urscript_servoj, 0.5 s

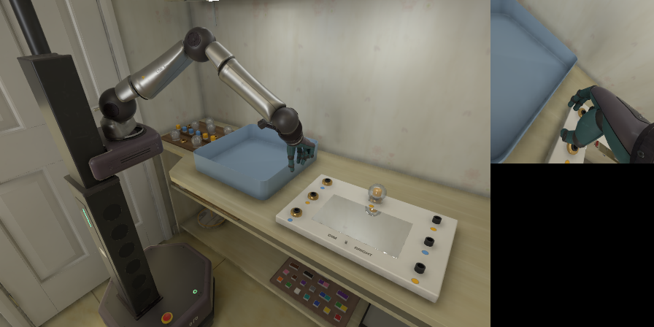R joints 49 61 -29 71 -106 -60 70, 412 -498 127, 1 0 -100, 100 5 1, 46, tips 15 16 124, 24 77 125, 6 77 125, -10 41 64, -22 40 58. Torso joints 706. Base. Camera -314 -907 606, 64 58 -49, 65 -76 -5
servoj([0.8599, 1.0601, -0.4979, 1.2423, -1.8416, -1.0546, 1.2270])
rq_move(132)
set_thumb([0.015, 0.016, 0.124])
set_index([0.024, 0.077, 0.125])
set_middle([0.006, 0.077, 0.125])
set_ring([-0.010, 0.041, 0.064])
set_little([-0.022, 0.040, 0.058])
set_torso([0.706])
set_base([0.000, 0.000, 0.0000])

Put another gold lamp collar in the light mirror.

servoj([0.6256, 0.8317, -0.4353, 1.6734, -1.7691, -0.8694, 1.0694])
rq_move(131)
set_index([0.024, 0.078, 0.125])
set_middle([0.006, 0.078, 0.125])
set_ring([-0.010, 0.040, 0.065])
set_little([-0.021, 0.040, 0.059])
set_base([0.000, 0.000, -0.0002])
